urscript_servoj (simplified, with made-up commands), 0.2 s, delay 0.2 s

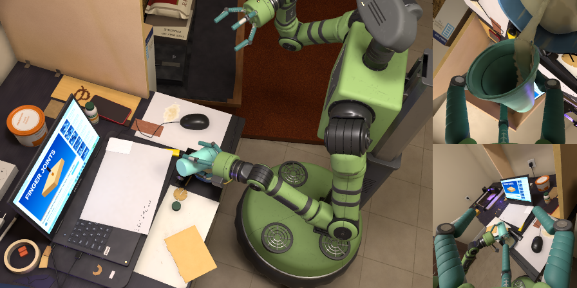R joints 39 17 -11 137 -121 83 7, 457 -21 387, 55 81 -22, 82 -57 -1, 102. L joints -24 18 8 134 -154 38 -117, 463 246 112, 93 -18 -31, -21 42 -88, 87. Torso joints 688. Camera 275 933 1379, 9 -51 -86, -95 -29 7
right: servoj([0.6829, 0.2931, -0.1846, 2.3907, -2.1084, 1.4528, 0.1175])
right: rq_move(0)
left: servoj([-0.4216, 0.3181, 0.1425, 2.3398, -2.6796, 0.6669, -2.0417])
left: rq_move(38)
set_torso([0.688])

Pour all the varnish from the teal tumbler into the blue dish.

right: servoj([0.6818, 0.2934, -0.1845, 2.3911, -2.1084, 1.4524, 0.1170])
left: servoj([-0.4213, 0.2699, 0.1152, 2.3986, -2.7425, 0.7237, -2.3249])
left: rq_move(46)
